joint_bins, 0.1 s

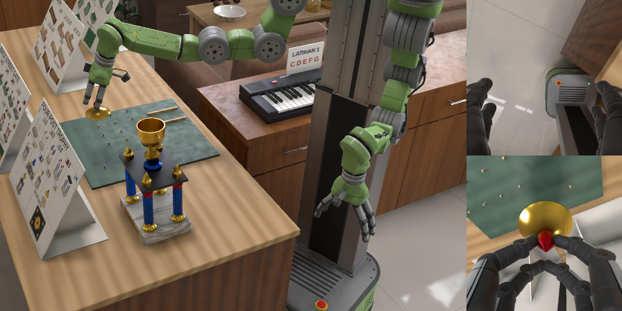R joints 44 15 61 29 148 102 60, 512 -625 984, 23 -25 -94, 72 70 0, 15, tips 19 -13 146, 18 18 146, -18 5 145, -18 -5 145. L joints 10 -28 49 94 114 154 -166, 383 251 901, 0 0 -100, 0 -100 0, 126, tips 18 74 147, 18 -74 147, -18 -74 147, -18 74 147. Torso joints 762. Base. Camera 1532 731 1956, -65 -49 -58, -63 78 4

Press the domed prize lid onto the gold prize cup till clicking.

123 124 138 129 123 139 121 2 128 128 128 128 128 128 128 128 128 128 128 128 128 128 128 128 128 128 128 255 128 128 128 128 128 128 128 128 128 128 128 128 128 128 128 128
